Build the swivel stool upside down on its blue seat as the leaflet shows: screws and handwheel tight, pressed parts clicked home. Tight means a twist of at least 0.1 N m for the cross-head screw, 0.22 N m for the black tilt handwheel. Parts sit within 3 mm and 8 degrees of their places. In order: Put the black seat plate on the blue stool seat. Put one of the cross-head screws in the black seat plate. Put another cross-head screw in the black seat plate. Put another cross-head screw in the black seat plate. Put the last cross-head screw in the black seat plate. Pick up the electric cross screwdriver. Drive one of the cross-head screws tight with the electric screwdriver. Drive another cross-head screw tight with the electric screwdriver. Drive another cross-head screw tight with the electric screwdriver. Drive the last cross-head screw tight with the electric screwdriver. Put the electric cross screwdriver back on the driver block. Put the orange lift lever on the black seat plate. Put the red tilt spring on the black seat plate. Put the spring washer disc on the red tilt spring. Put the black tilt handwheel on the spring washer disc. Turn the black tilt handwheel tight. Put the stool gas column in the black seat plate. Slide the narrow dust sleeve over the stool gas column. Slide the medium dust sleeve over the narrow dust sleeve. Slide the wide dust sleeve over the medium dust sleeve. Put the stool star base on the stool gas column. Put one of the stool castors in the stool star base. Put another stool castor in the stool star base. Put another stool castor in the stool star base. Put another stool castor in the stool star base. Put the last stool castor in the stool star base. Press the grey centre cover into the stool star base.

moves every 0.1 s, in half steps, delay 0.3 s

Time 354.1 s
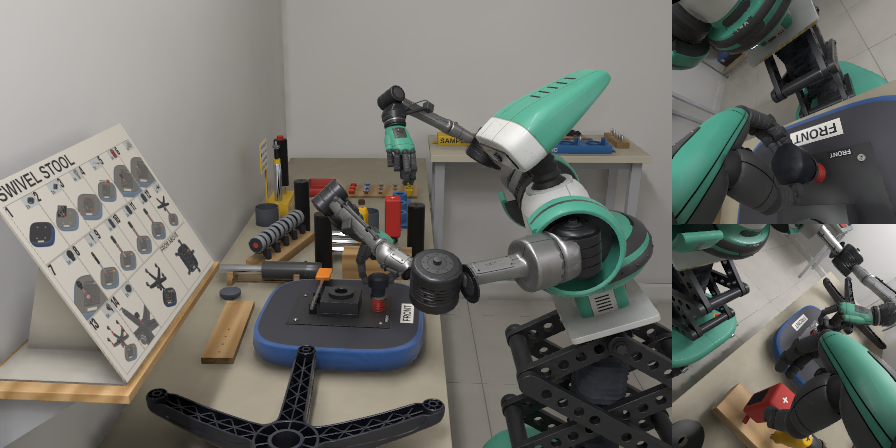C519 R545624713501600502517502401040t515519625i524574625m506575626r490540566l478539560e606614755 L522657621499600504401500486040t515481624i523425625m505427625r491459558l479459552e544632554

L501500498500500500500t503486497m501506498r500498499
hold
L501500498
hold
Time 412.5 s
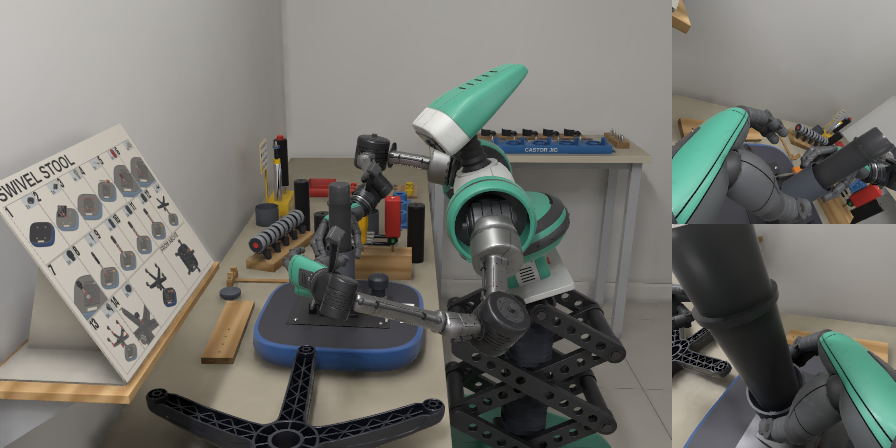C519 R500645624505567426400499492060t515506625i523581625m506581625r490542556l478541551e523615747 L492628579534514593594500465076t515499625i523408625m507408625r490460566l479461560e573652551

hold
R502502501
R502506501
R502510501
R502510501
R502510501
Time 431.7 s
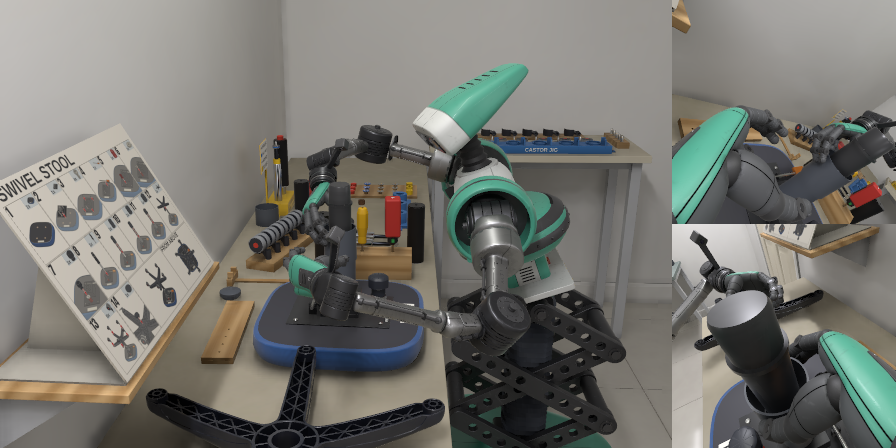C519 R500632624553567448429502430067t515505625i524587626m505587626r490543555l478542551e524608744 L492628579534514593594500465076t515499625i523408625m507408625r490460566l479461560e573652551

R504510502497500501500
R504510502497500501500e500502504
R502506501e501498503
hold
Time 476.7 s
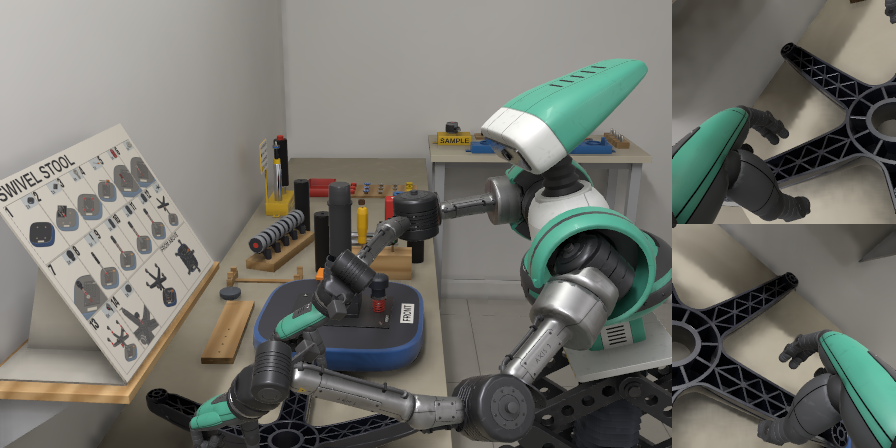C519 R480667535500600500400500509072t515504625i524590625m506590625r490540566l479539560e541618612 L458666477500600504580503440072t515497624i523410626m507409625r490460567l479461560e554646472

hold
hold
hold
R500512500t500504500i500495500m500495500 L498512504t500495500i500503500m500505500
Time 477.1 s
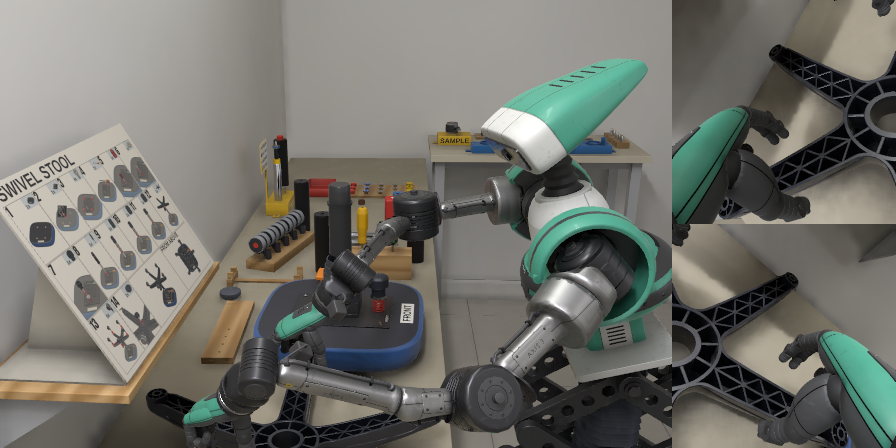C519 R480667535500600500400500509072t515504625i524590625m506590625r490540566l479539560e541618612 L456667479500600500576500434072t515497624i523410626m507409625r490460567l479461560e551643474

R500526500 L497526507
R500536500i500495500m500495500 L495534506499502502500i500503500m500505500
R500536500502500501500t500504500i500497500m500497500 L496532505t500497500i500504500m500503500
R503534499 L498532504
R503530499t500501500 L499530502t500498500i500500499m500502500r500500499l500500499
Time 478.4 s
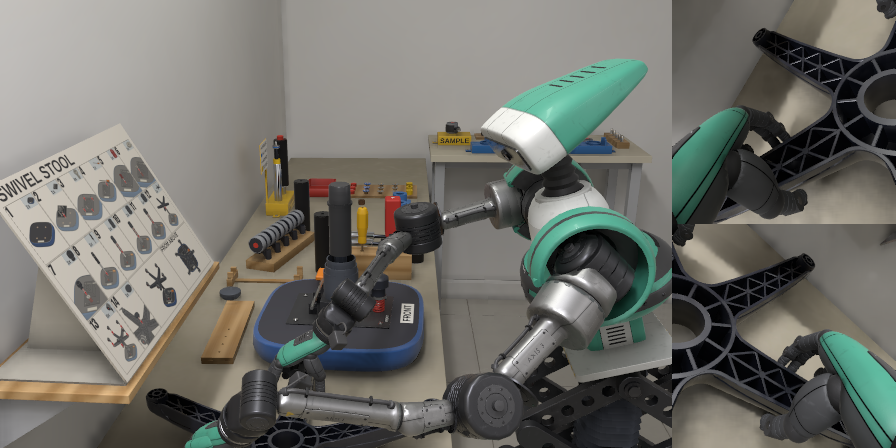C519 R480681535500600500400500509058t515510625i524584625m506584625r490540566l479539560e542625610 L455680480499600500575501434059t515490624i523416626m507416625r490460566l479461560e552648476

Rt500504500i500495500m500495500 Lm500505500
Rt499504500i500495500m500495500 Lt500496500i500505500m500505500
Rt499504500i500495500m500495500 Lt500496500i500505500m500505500
Rt500504500i500495500m500495500 Lt500496500i500505500m500505500
Rt500504500i500495500m500495500 Lt500496500i500505500m500505500
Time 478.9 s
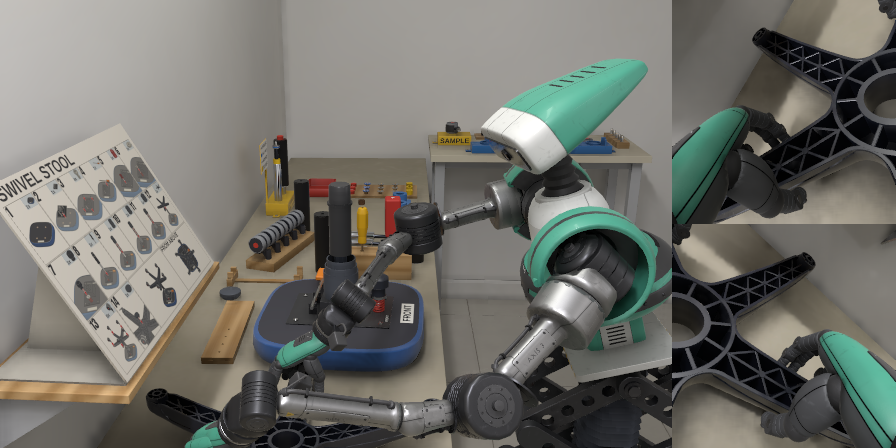C519 R480681535500600500400500509051t516513625i524580625m506580625r490540566l479539560e542625610 L455680480499600500575501434051t515486625i523420626m507420625r490460566l479461560e552648476

Rt500504500i500501500m500500499 Lt500499500i500501500m500501500
Rt501508499i500496500m500496499 Lt501484497i500508499m500507498r500500498l500500499
Rt502524494i499488497m500488496r500501498l500500498 Lt502468491i499515496m499514495r500500497l500500497
Rt504538487i498479495m499480493r500500497l501500497 Lt504458485i498521494m499520492
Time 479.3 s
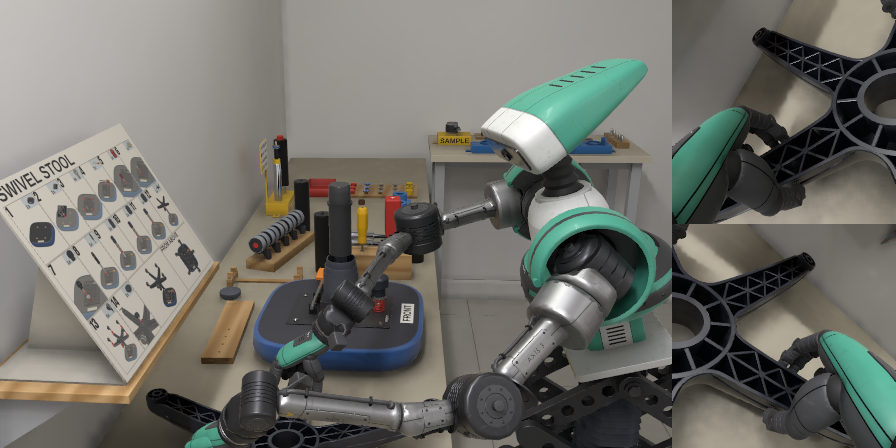C519 R480681535500600500400500509043t515517625i524576626m506575626r490540566l479539560e542625610 L455680480499600500575501434044t515484625i523425626m507425626r490460566l479461560e552648476

Rt504540485i498478494m499479492 Lr500500497l501500497
R502498501t504541484i498477493m499478492r500500497l501501497 Lt504459484i498523494m499522492r500500497l501500497
Ri498477494r500500497e499492502 L500496500
R502488501l501501498 L500486500r500500497l500500498
R503476499r500500497l500500498 L502474501r500500497l500500498
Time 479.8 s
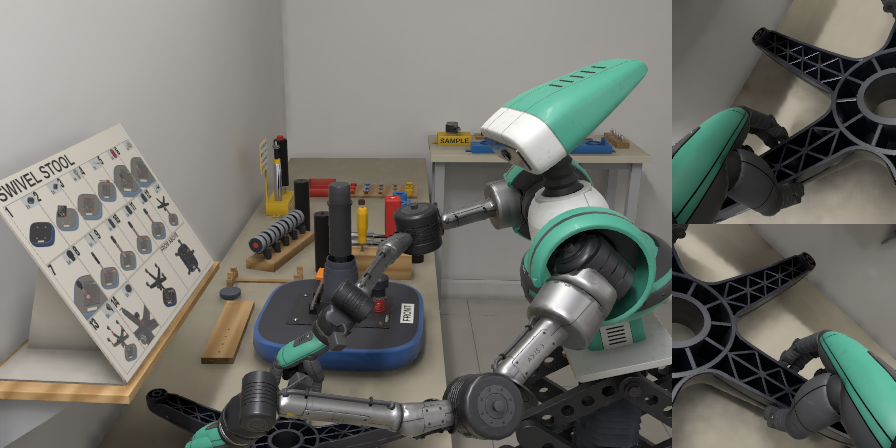C519 R480681535500600500400500509039t515520624i524575625m506574625r490540564l479539557e542625610 L455680480499600500575500434040t515481624i524426625m506426625r490460563l479461557e552648476

R514464498 L514464498
R533460496m500479493r500501497l500500498 L533460496
R553464492 L553462492498500499500t504458484m499521493r499499498l500499499
R567466490r500501498l500501498 L566462492
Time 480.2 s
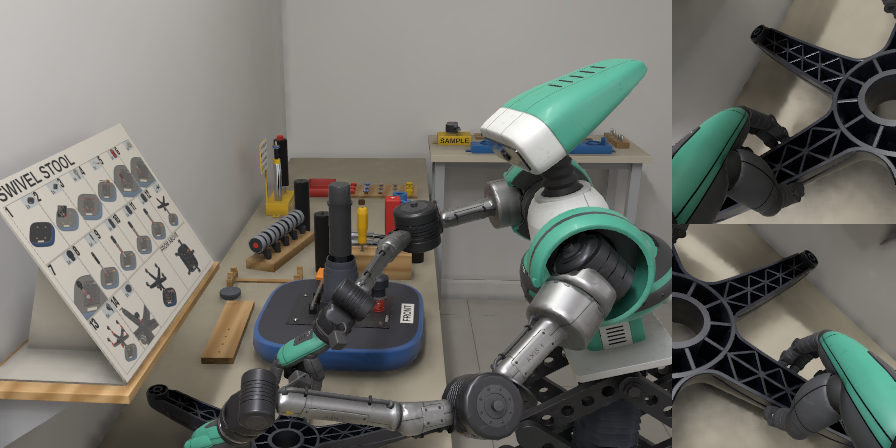C519 R480680535500600501400500509039t515519625i524574625m506574625r490540561l479540555e542624611 L455679480500600500575500434040t515481624i524426625m506427625r491460559l479461554e552647476

R572466488e497486512 L571464490
R575468487499500497500e497486505 L574466489r500499499l500499499
R575470487r500501499l500501499e499490502 L574468489
R573472486e499492497 L573470491
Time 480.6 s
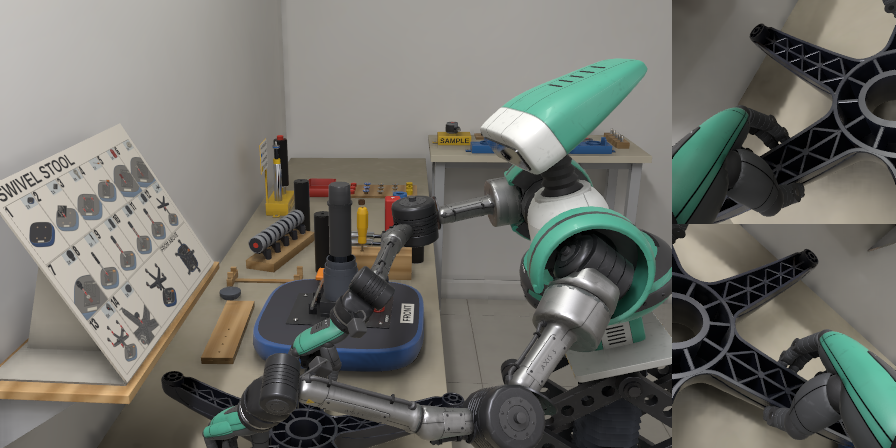C519 R489674534499600501400499509039t516519625i524574625m507574625r490541558l478540552e541622614 L464672479499600500575501434040t515481625i524427625m506427625r490460557l479460552e560650470

R572472488e501492494 L573470491r500498499l500499499
R572472488r500502499e502494492 L571470492
R563474488e501494489 L563472493
R554478490e501494489 L554478495
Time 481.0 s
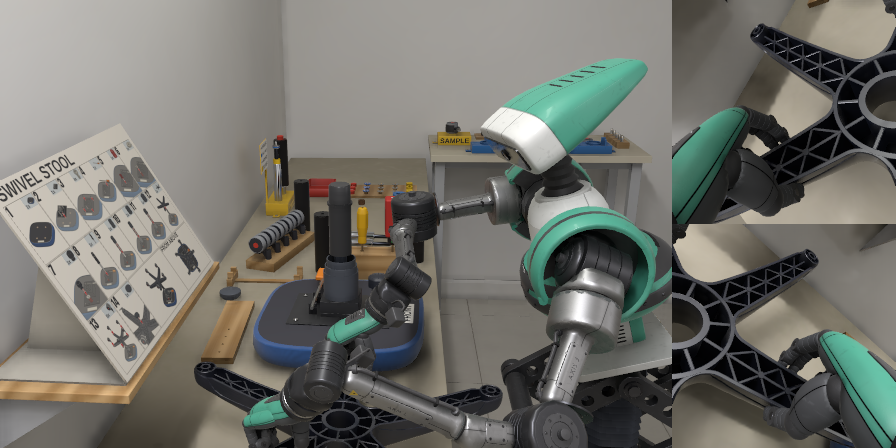C519 R505668531499600500400499509039t516519625i524574625m507573625r490542557l478542551e540619614 L480667476499600500575501434040t515481625i524427625m506427625r490459557l478459551e573653463

R537484493499502497500e501490489 L532484498499502497500
R522488495e500486491 L514488502501504498500
R511494496499502497500e501490494
Re502496496
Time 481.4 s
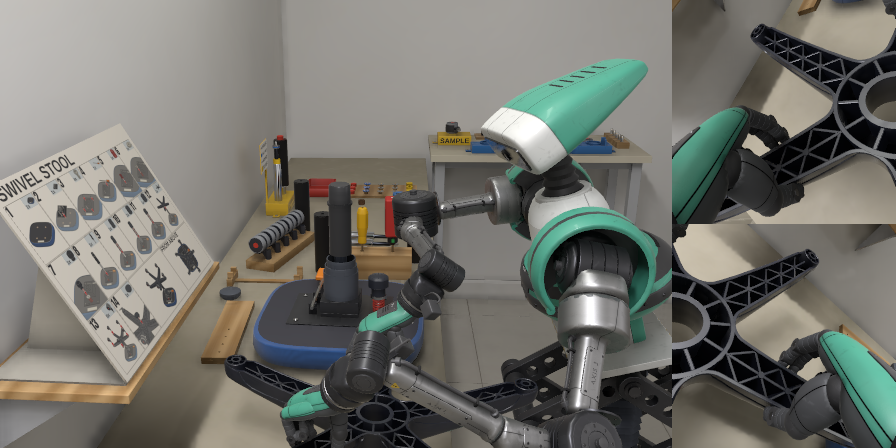C519 R518664530499600501400499509039t515519625i524574625m507573625r490543556l478542551e541618613 L493663474499600500575501434040t515482625i524427625m506427625r490457556l478458551e583655460

hold
hold
hold
R501488498 L501488503t506457484m500520493
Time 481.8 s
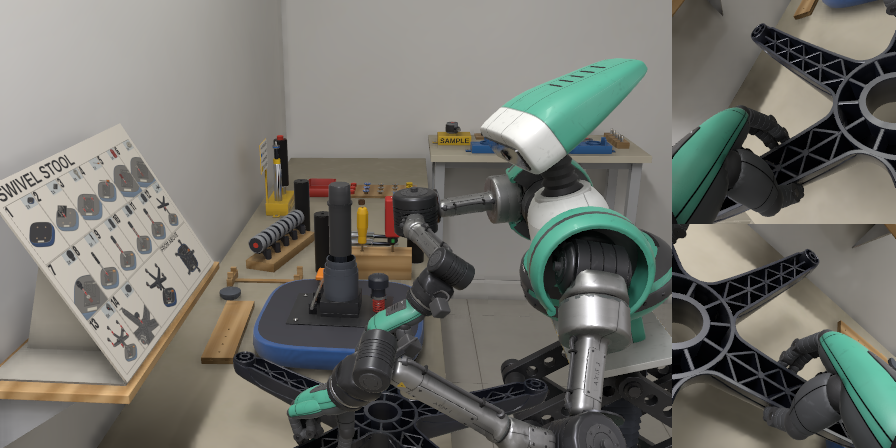C519 R521663529499600500401499511039t516519625i524574625m507573625r490543556l478542551e541616612 L494662474499600500574501433040t514482625i524427625m506427625r490457556l478458551e583655460

R503478499e507502499 L502476501e498478495
R503468499e512500499 L504464502e503462495
R503458499500500500500e519488498 L505456503e506450496
R503454499e521478499 L505452503498500499500e506446496
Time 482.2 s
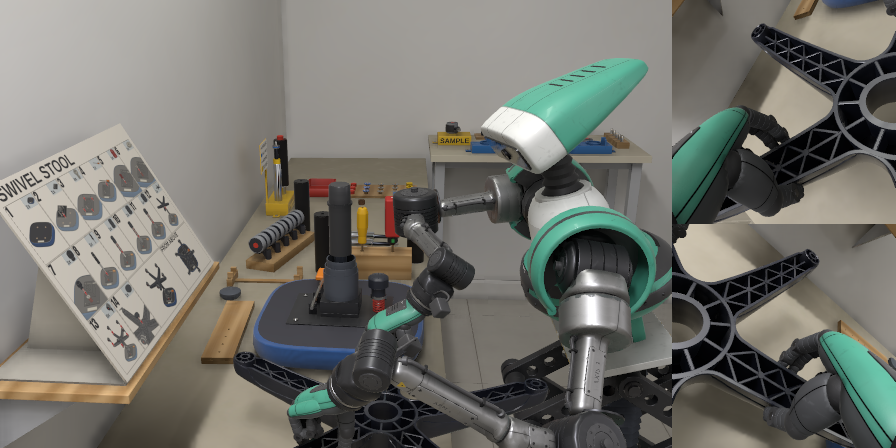C519 R521663529499600500401499511039t516519625i524574625m507573625r490543556l478542551e541616612 L494662474499600500574501433040t514482625i524427625m506427625r490457556l478458551e583655459

R503446499e521472499 L502444501e504440495
R502444501e521472499 L501444503500500500500e502440496
R500446500e521468499 L501446503e503444499
R502450501e519466498 L504448502e503444499
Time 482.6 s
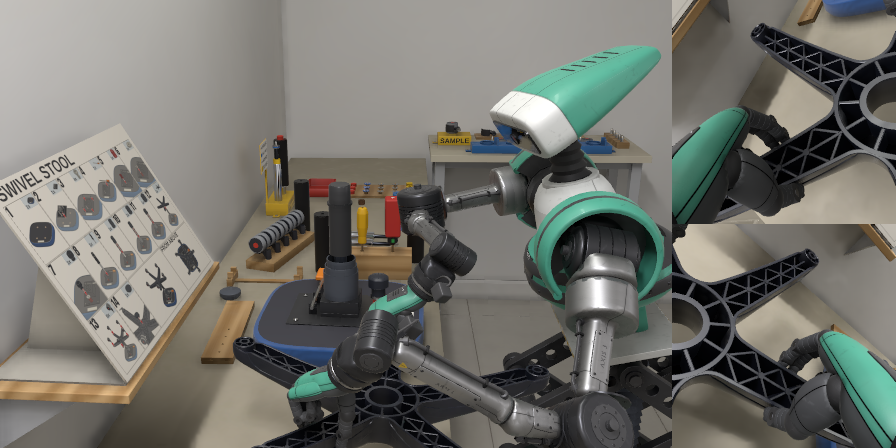C519 R521655529498600501401498511039t515519625i524573625m507573625r490543556l478542551e544614611 L495654474499600500574501433040t515482625i524427625m507427625r490457556l478458551e584646459

R503456499e518466500 L504454502498500499500e503448499
R503458499e516466499 L501456503e502450501
R502458501e516466499 L501458503e502452501
R502454501e516466499 L501454503e502450501
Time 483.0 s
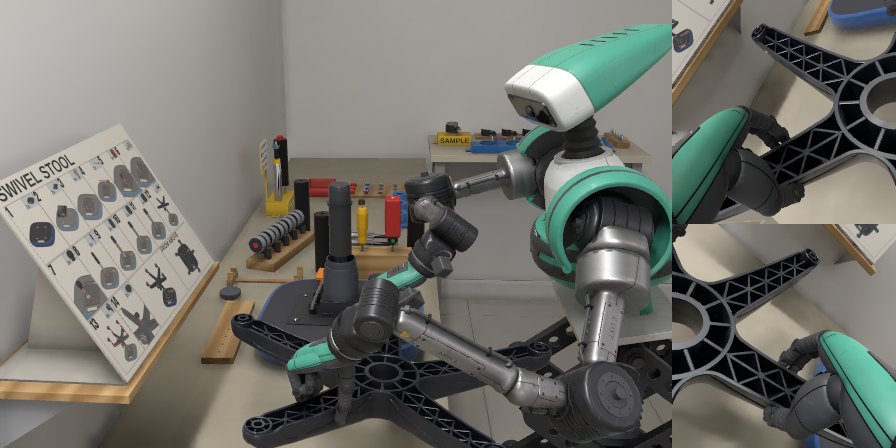C519 R521644529498600501401498511039t515519625i524573625m507573625r490543556l478542551e548607611 L495643474498600501574502433040t515482625i524427625m507427625r490457556l478458551e585634458

R502456501e516466499 L504456502e502450501
R503454499e517466497 L504454502t506457483i497522494e502450501
R502454501e516466499 L504456502e501452503
R502454501e514464498 L501452503e499450502
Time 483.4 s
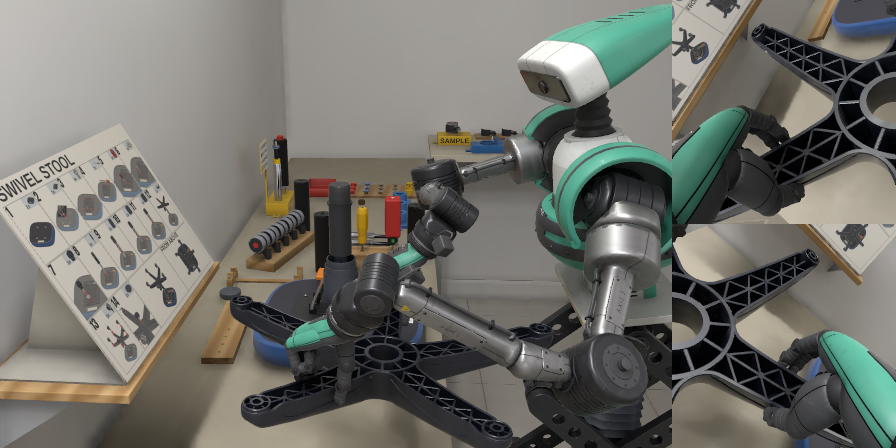C519 R521636529498600501401498511039t515519625i524573625m507573625r490543556l478542551e552600611 L495635474498600500574501433040t515482625i524427625m507427625r490457556l478458551e586623459

R502456501e514464498 L501454503e499450502
R503454499e515464496 L502454501e500450500
R504454500e515466496 L504454502e499450502
R504452502e515466496 L504450502e499450502
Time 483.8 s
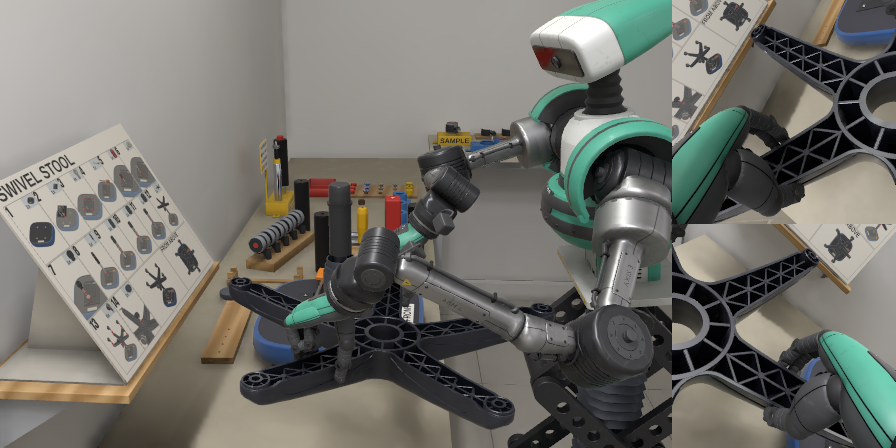C519 R521627529498600501401498511039t515519625i524573625m507573625r490543556l478542551e555593610 L495626474498600500574502433040t515482625i524427625m507427625r490457556l478458551e587613459

R502452501e512464497 L503452504e499448502
R502454501e513464495 L501452503e497450501
R502454501499498497500e513468495 L502454501499500497500e497450501
R504456502e513470495 L504454502e499450502
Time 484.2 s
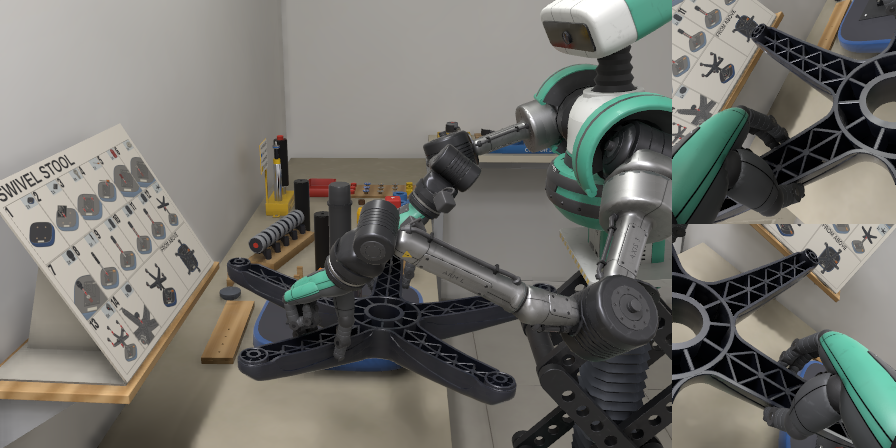C519 R521618529498600500401498511039t515519625i524573625m507573625r490543556l478542551e559585610 L495617474498600500574502433040t515482625i524427625m507427625r490457556l478458551e587603459

R504454502e514468494 L503452504e500450500
R504454502e515470492 L503454504e500452500
R502460501499500497500t504543483m499481494e515474492 L504460502e502454501
R502470501e515480492 L504470502e502460501
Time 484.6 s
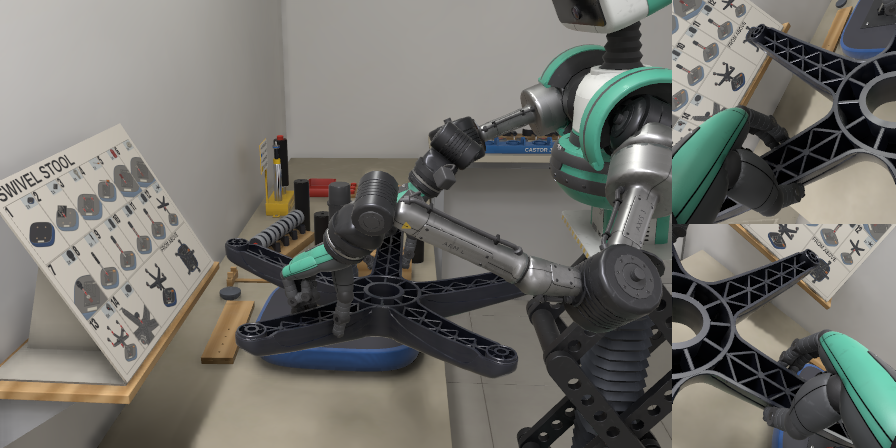C519 R521609529499600500401499511039t516519625i524573625m507573625r490543556l478542551e562578609 L494608474499600500574501432040t515482625i524427625m507427625r490457556l478458551e588593460

R502480501e514496494 L501480503e502474501
Re510508494
hold
hold
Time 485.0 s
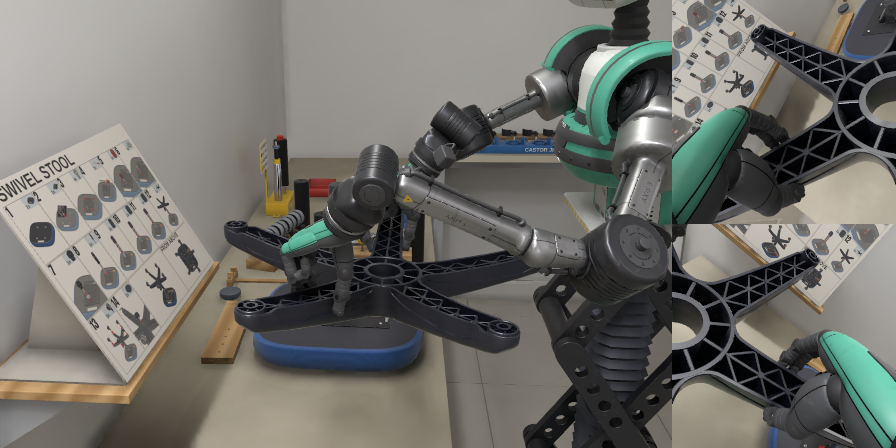C519 R521602529499600500401499511039t516519625i524574625m507573625r490543556l478542551e565573608 L495601474499600500574501432040t515482625i524427625m507427625r490457556l478458551e588583460

hold
hold
hold
B498494500
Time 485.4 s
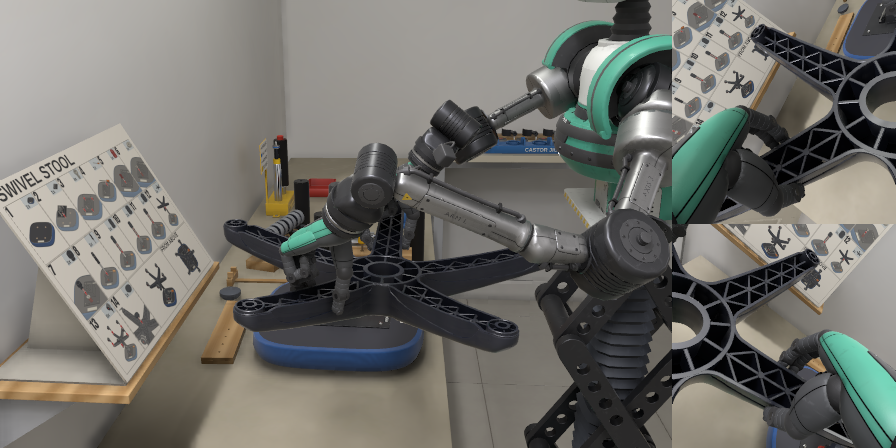C519 R521602529499600500401499511039t516519625i524574625m507573625r490543556l478542551e566574607 L494601474499600500574501432040t515482625i524427625m507427625r490457556l478458551e588583460

B494484500
B490473499
B487464498
B484457498
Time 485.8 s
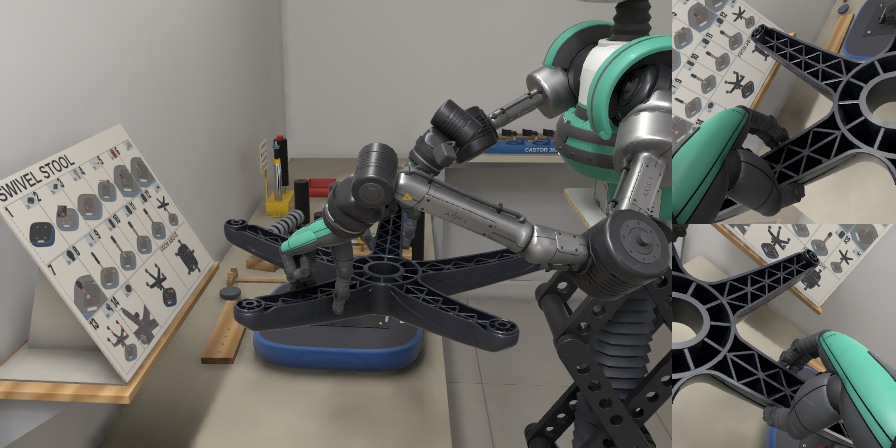C519 R521602529499600501401499511039t516519625i524574625m507573625r490543556l478542551e566574608 L495601474499600501574501432040t515482625i524427625m507427625r490457556l478458551e589583461

R506490510499500497500 B483453499
B483454499
B485458499
B488466499
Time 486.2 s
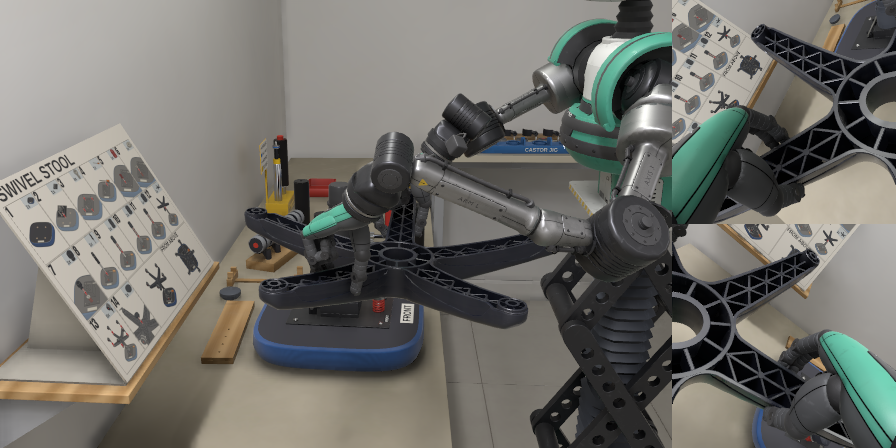C519 R529601546499600500401499511039t516519625i524574625m507573625r490543556l478542551e573574622 L502600492499600500573501432040t515482625i524427625m507427625r490457556l478458551e595583475

R500496496 B491475499
B495486499
hold
L499496493499498497500
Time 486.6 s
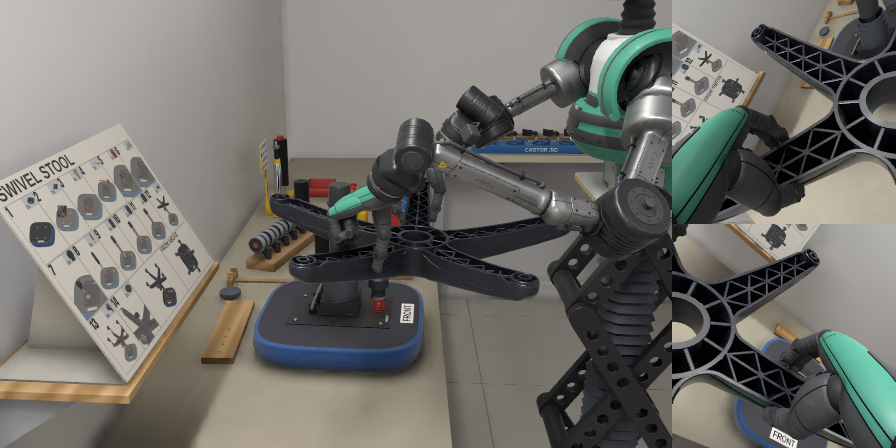C519 R537601564499600500401499512039t516519625i524574625m507573625r490543556l478542551e581574639 L510600509499600500573501432040t515482625i524427625m507427625r490457556l478458551e603583492

hold
hold
hold
hold
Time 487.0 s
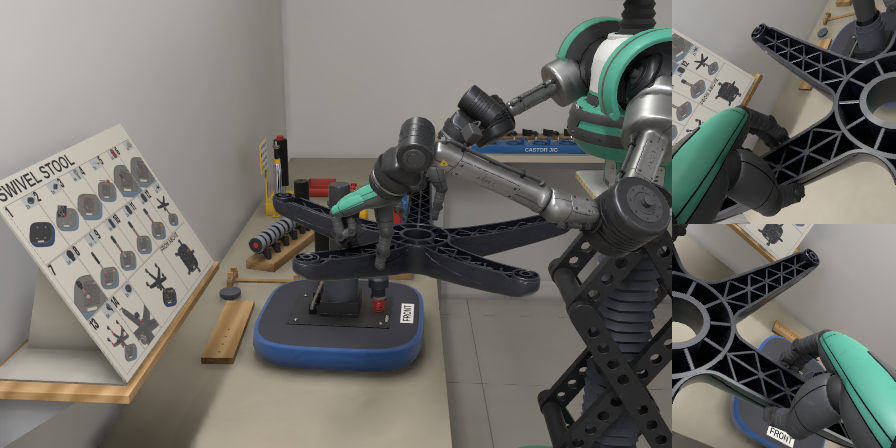C519 R537601565499600501401499512039t516519625i524574625m507573625r490543556l478542551e583574643 L510600510500600500573500432040t515482625i524427625m507427625r490457556l478458551e604582496

hold
hold
hold
R497492512e493490514 L498492513
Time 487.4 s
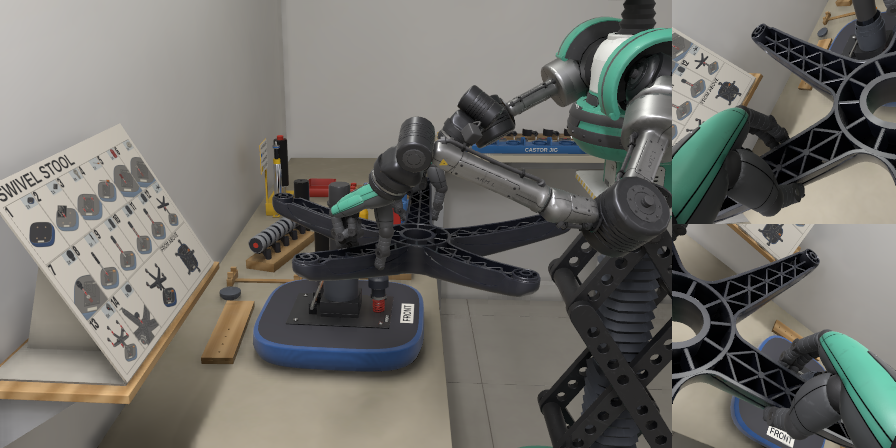C519 R537601565499600500401499512039t516519625i524574625m507573625r490543556l478542551e583574642 L510600511500600500573500432040t515482625i524427625m507427625r490457556l478458551e604582496

R492486530e484480532 L492486530
R487480551e478470551 L487480551
R480478564e478462565 L481478567
R476476573e481462571 L476476573t507457483m499519494
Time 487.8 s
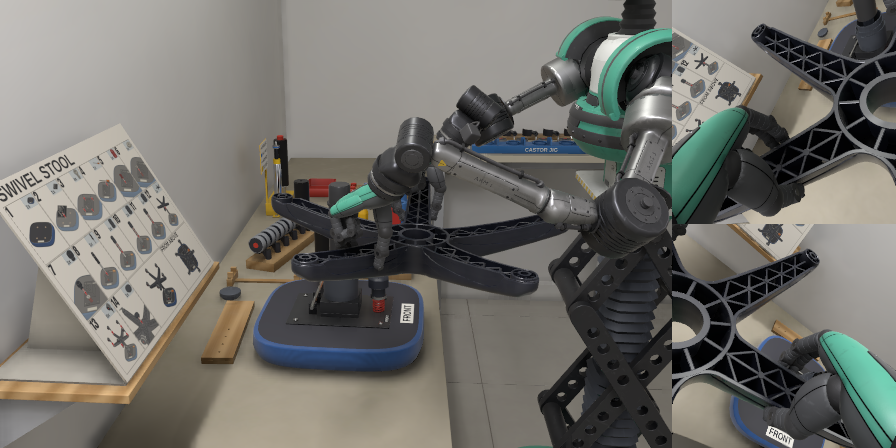C519 R536601566499600501401499512039t516519625i524574625m507573625r490543556l478542551e583574644 L510600512500600500573500432040t515482625i524427625m507427625r490457556l478458551e604582496

R475476575e490474571 L475476575
R477478576e498488565 L477478576
R477476576e502494561 L477474576
R477476576e505494560 L477476576
